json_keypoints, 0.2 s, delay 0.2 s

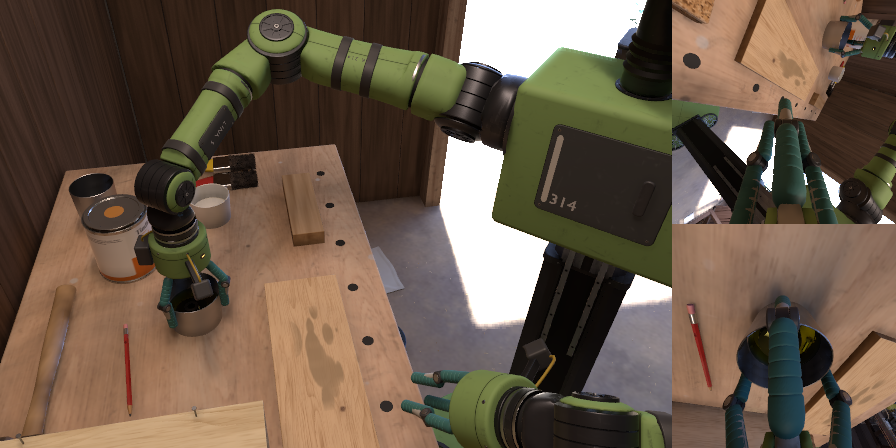R 423 -493 36, 0 0 -100, -99 -12 0, 87. L 430 -83 130, -21 -76 -62, 44 -63 64, 26. Camera 810 61 712, -63 -45 -63, -57 82 -1
{"right": {"points": [423.7, -493.0, 156.0, 476.1, -486.6, 35.8, 370.4, -499.4, 36.2]}, "left": {"points": [455.2, 8.1, 204.1, 440.5, -97.7, 144.7, 420.3, -68.6, 115.5]}}

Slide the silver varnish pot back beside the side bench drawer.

{"right": {"points": [423.7, -493.1, 155.0, 483.7, -485.8, 34.8, 362.9, -500.2, 35.2]}, "left": {"points": [455.2, 8.3, 204.1, 440.5, -97.5, 144.7, 420.4, -68.4, 115.6]}}
